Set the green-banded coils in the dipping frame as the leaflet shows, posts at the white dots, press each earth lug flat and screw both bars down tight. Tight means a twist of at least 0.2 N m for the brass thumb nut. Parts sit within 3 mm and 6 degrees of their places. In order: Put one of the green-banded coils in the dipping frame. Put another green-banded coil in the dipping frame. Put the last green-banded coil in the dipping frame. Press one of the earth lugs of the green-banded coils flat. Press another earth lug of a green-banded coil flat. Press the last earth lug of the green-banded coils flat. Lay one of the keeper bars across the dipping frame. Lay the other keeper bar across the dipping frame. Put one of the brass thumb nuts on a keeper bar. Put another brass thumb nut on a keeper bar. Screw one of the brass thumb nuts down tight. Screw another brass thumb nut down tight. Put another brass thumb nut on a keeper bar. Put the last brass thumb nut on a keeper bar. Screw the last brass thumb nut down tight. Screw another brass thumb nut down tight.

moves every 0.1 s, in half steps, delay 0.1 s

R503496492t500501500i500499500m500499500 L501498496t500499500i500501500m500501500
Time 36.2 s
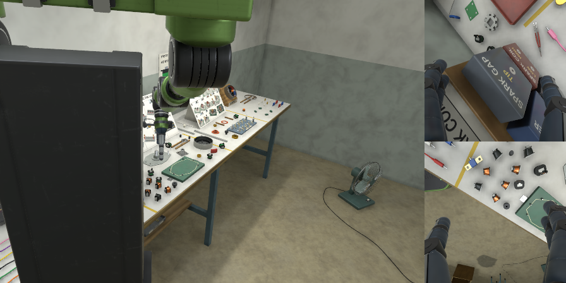C527 R461673560500600500484500599126t500425646i512574647m488574647e478586498 L364673560492588547514548413126t500575645i512426647m488426647e380611463

R496498505510498502500t500509500i500491500m500491500 L505496491t500491500i500509500m500509500
R495500509514498503500t500512500i500488500m500488500 L512494485t500488500i500512500m500512500
R495500507t500511499i500489499m500489499 L518492479t500489500i500511500m500511500
Rt500510499i500490499m500490499 L516494480t500489500i500511500m500511500
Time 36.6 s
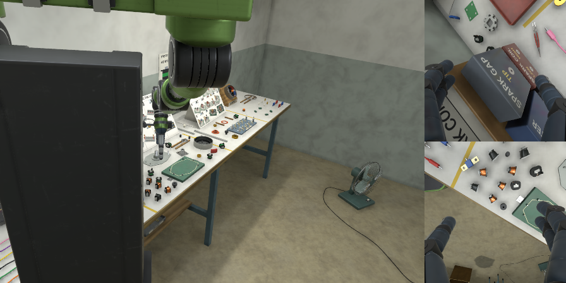C527 R460673562499600504484496599111t500435646i512563647m488563647e479589497 L365673560492588547514548413112t500565646i512436647m488436647e380611463

Rt500511500i500489500m500489500 L511494487t500489500i500511500m500511500
Rt500512500i500488500m500488500 Lt500489500i500511500m500511500
Rt500512500i500488500m500488500 Lt500489500i500511500m500511500
Rt500512500i500488500m500488500 Lt500489500i500511500m500511500
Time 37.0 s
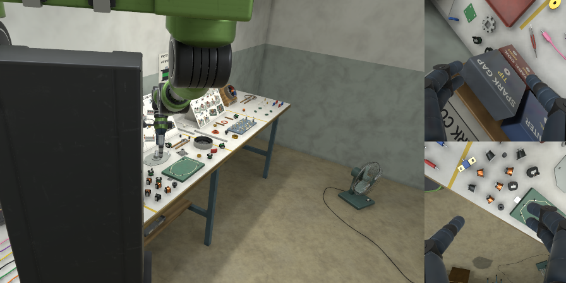C527 R460673562499600506483494598084t500449645i512550647m488550647e479591496 L367672558492588547514548413086t500552646i512449647m488449647e381613461

Rt500512500i500488500m500488500 Lt500489500i500511500m500511500
Rt500512500i500488500m500488500 Lt500489500i500511500m500511500
Rt500512500i500488500m500488500 Lt500489500i500512500m500512500
Rt500503500i500497500m500497500 Li500507500m500507500
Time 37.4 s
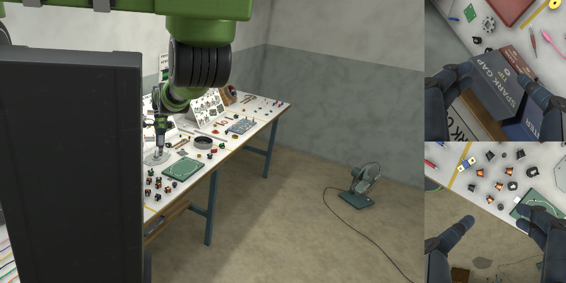C527 R460673562499600506483494598055t500464646i512535647m488535647e479591496 L367672558492588547514548413059t500538646i512463647m488463647e381613461

Rt500514497i500489498m500489498 L502498494t500491498i500507499m500507499
Rt500502500i500499500m500499500 L502496494t500497500i500503500m500503500
Rt500513497i500489498m500489498 Lt500492498i500506499m500506499
Rt500498501i500500501m500500501 Lt500482495i500515497m500515497
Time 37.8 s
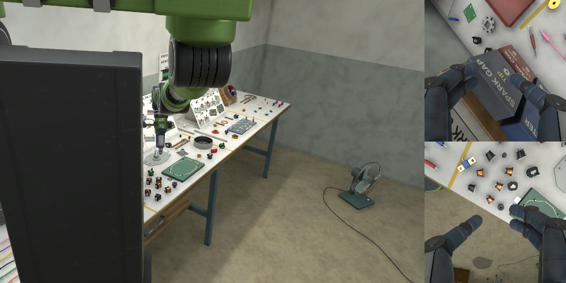C527 R460673562499600506483494598038t500473645i512528646m488528646e479591496 L367672558492588547514548413043t500530645i512470647m488470647e382614460

Lt500497500i500503500m500503500
Lt500506502i500497501m500497501
hold
hold
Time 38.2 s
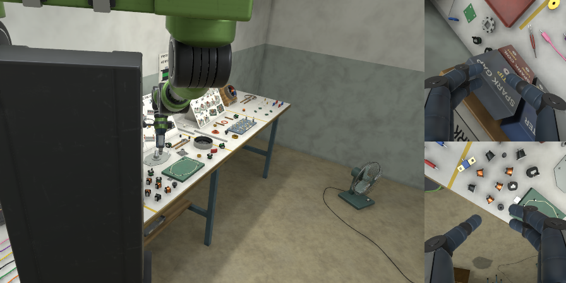C527 R460673562499600506483494598038t500472645i512527647m488527647e479591496 L367672557492588547514548413034t500526645i512474646m488474646e382614460

R486512491508486503500 L509496488
R469528486513470505500 L519494477
R451544471517450506500 L535492457499506502500
R439550456517436506500 L544492444497514508500
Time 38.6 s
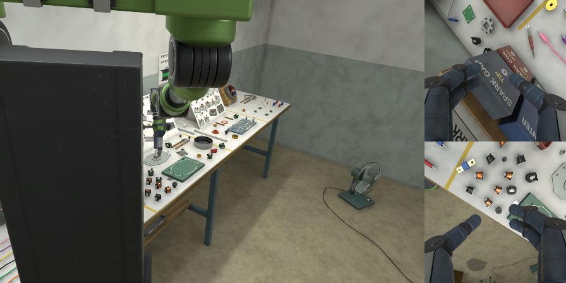C527 R457676562497600509475490596039t500471645i512527647m488527647e478593494 L369672556492588547514548413039t500529645i512472647m488472647e382615459

R433554433515424506500 L545502436496532516500
R434556414514414503500 L538512433493552525500
R441554393511406500500 L526528429483578534500
R451550378508402496500 L514538422470598540500
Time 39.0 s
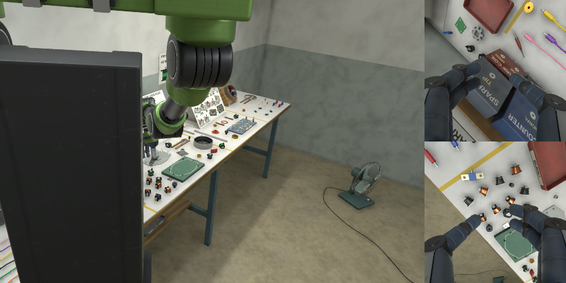C527 R447684552489598514440482578039t500471645i512527647m488527647e475607481 L375672547493588546494546411039t500529645i512472647m488472647e386621451

R465542363503402492500 L508546409456610539500
R479532354500402489500 L503550399446614536500
R496520349499406485500 L503552394447616529500
R511510350498410482500 L501550398451618522500
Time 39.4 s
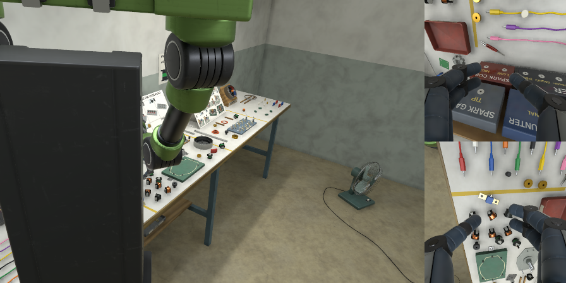C527 R441691532486599509408484536039t500471645i512527647m488527647e475622461 L376680533497596529438521425039t500529645i512472647m488472647e390625444

R525500358496418482500 L502546409458614516500
R533492369494428481500 L499542421464604510500
R537488390494438481500 L501534441472584507500
R537486411494450483500 L501526458480560503500
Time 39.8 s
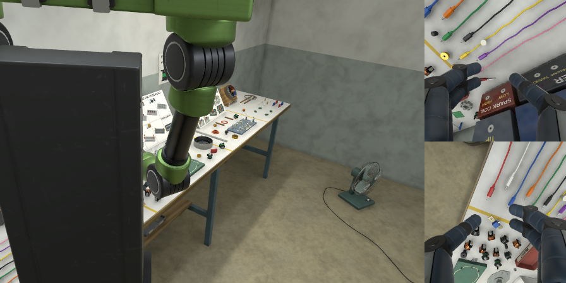C527 R445691510493600503400493493039t500471645i512527647m488527647e483631440 L377687519500600507404502471039t500529645i512472647m488472647e391629434

R526488441496468488500 L501516475489536500500
R516492468
hold
L499500497500502500500
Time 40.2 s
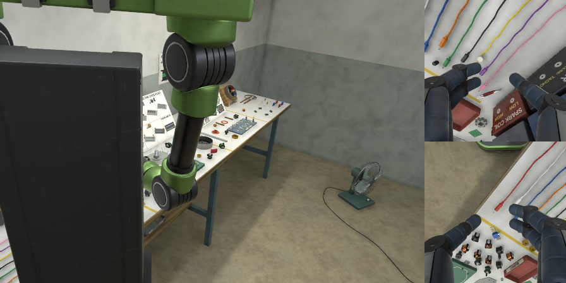C527 R449690501499600500403499476039t500471645i512527647m488527647e488634431 L377690514500600500400500491039t500529645i512472647m488472647e391631430

L501498498
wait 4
R501498496
hold
hold
hold
R501500492502498501500 L500498496
R500500487504500501500
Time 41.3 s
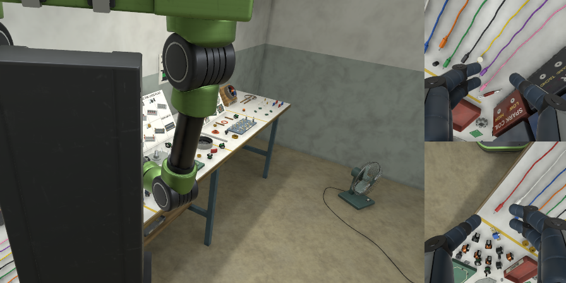C527 R449689500500600500403500476039t500471645i512527647m488527647e489634430 L377690514500600500400500492039t500529645i512472647m488472647e391631429

R502502482505500504500 L500498494
R502502482507500505500
R502502482 L502498494
R502500484505500504500
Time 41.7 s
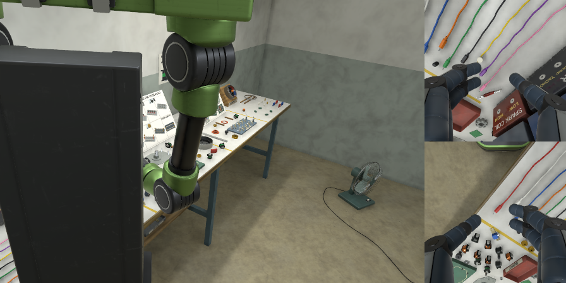C527 R449690498498600502403499476039t500471645i512527647m488527647e490634428 L377690514500600500400500492039t500529645i512472647m488472647e391631429

hold
hold
hold
hold
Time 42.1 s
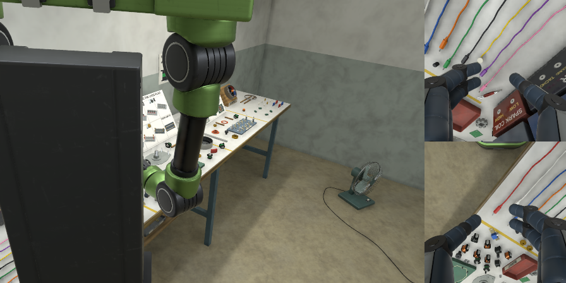C527 R449690497497600505403498476039t500471645i512527647m488527647e492635426 L377690514500600500400500492039t500529645i512472647m488472647e391631428

R501500498
hold
L501498498 B504498500
B511495500
B519491500
B526487500
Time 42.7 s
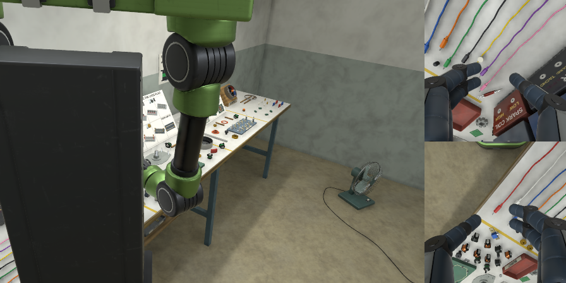C527 R449690498497600505403498476039t500471645i512527647m488527647e493635428 L377690515500600501400500492039t500529645i512472647m488472647e392631431

B534483500
B541480500
B546478500
B550475501
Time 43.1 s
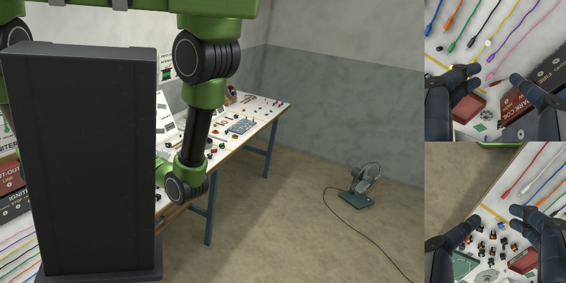C527 R454690512497600505403498476039t500471645i512527647m488527647e497635442 L382690529500600500400500492039t500529645i512472647m488472647e396631445

B554473501
B557472500
B559471500
B560471500
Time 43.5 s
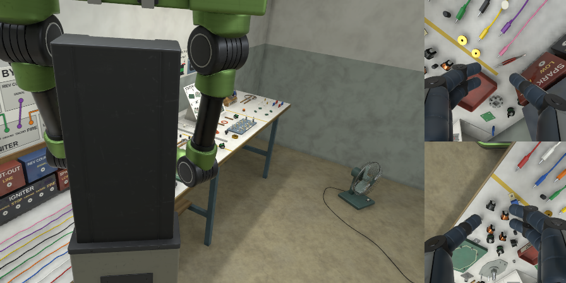C527 R462690539496600505403498476039t500471645i512527647m488527647e506635472 L390690556500600500400500492039t500529645i512472647m488472647e405631475

B560471500
B558472500
B555473501
B551475501
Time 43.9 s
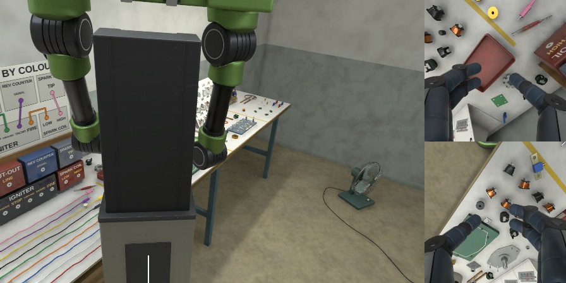C527 R469690563496600504403498475039t500471645i512527647m488527647e512635492 L397690580500600500400500492039t500529645i512472647m488472647e411631494

B546477500
B540480500
B534483500
B528487500
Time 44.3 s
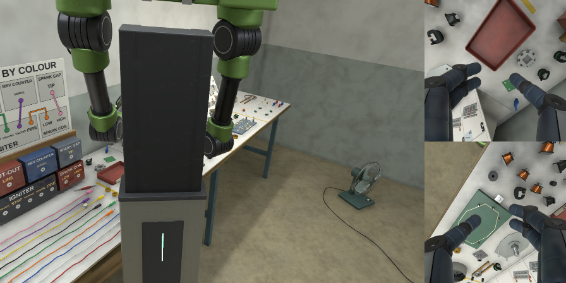C527 R475690584496600504403498475039t500471645i512527647m488527647e519635512 L403690601500600500400500492039t500529645i512472647m488472647e418631515

B520490500
B512494500
hold
hold
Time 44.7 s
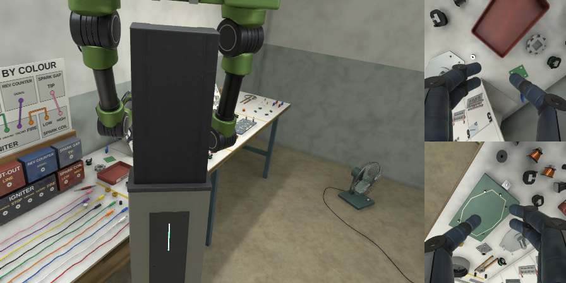C527 R478690593496600504403497475039t500471645i512527647m488527647e522635522 L406690610500600500400500492039t500529645i512472647m488472647e421631524

hold
hold
hold
hold
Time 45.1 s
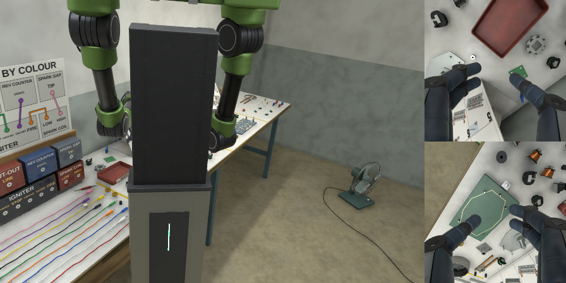C527 R478690592497600505403498475039t500471645i512527647m488527647e522635522 L406690609500600500400500492039t500529645i512472647m488472647e420631524

hold
hold
hold
hold
